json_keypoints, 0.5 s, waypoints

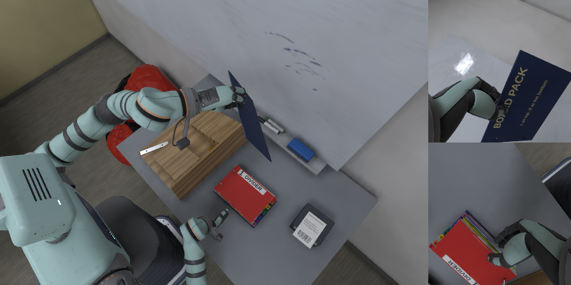R 430 -206 834, 96 3 -28, -28 -1 -96, 22, tips 13 22 105, 17 57 105, 4 57 105. L 566 -136 1370, 63 -8 -78, -66 46 -59, 0, tips 12 -33 104, 17 -44 105, 4 -44 105. Base. Camera 308 -381 1872, 26 37 -89, 73 -68 -8
{"right": {"points": [315.4, -208.8, 867.7, 436.5, -205.4, 853.9, 424.5, -205.7, 813.3], "thumb": [13.0, 22.0, 104.7], "index": [17.4, 57.0, 105.5], "middle": [3.6, 56.8, 105.5]}, "left": {"points": [491.2, -125.7, 1463.0, 559.6, -130.9, 1364.1, 572.9, -140.2, 1375.8], "thumb": [12.1, -33.3, 103.9], "index": [17.5, -43.9, 104.6], "middle": [3.8, -43.7, 104.9]}, "base": [0.0, 0.0, 0.000]}

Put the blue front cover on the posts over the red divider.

{"right": {"points": [353.8, -193.4, 887.8, 466.3, -203.3, 933.7, 475.1, -205.1, 892.1], "thumb": [13.0, 22.3, 104.7], "index": [18.1, 56.6, 105.4], "middle": [4.5, 56.9, 105.4]}, "left": {"points": [490.4, -125.0, 1463.3, 558.8, -130.2, 1364.3, 572.3, -139.7, 1376.3], "thumb": [11.1, -48.7, 98.0], "index": [16.9, -36.8, 101.6], "middle": [4.0, -34.9, 100.0]}, "base": [-0.1, 0.3, 0.000]}
